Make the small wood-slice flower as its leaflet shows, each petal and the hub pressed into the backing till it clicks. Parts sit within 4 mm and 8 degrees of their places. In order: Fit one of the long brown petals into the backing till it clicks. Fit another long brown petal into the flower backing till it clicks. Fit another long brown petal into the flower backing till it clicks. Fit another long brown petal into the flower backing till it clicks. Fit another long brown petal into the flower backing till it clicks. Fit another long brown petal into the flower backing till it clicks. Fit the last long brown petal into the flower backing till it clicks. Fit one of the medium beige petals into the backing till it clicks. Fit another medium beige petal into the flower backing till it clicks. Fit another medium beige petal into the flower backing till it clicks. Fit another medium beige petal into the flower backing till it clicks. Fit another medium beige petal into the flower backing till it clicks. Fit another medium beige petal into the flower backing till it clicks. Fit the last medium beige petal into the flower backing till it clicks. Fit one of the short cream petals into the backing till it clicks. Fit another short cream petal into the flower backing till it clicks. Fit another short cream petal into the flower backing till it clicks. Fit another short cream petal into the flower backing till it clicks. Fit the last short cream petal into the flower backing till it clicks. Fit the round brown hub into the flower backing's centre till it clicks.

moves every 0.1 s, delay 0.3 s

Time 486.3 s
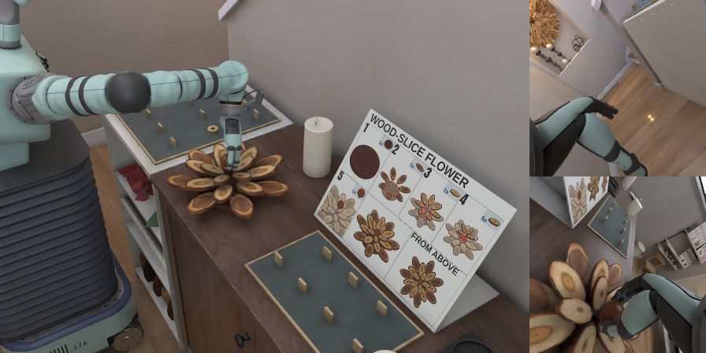C538 R477720552484598513511514402034t513514604i518558605m504562606e427653522 L290750724501600500414500448081t513510603i518411604m503410605e226707654

hold
hold
hold
R499498501
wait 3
R499503501
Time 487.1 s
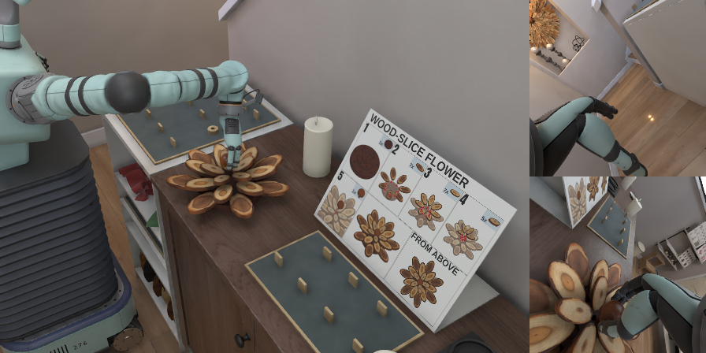C538 R477720552484598513510514402034t513514604i518558605m504562606e427653522 L290750724501600500414501448081t513510603i518411604m503410605e226707654

R498507502501500499500
R498508501
R497506500
R497504500
R497502500
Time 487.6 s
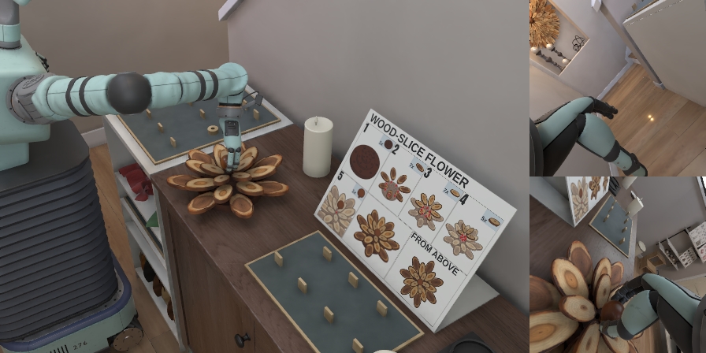C538 R477723552485598513510515402034t513514604i518558605m504562606e428654522 L290750724501600500414500448081t513510603i518411604m503410605e226707654

R500501502
R503500503
R501499499
R498499495
R500499498t502520496
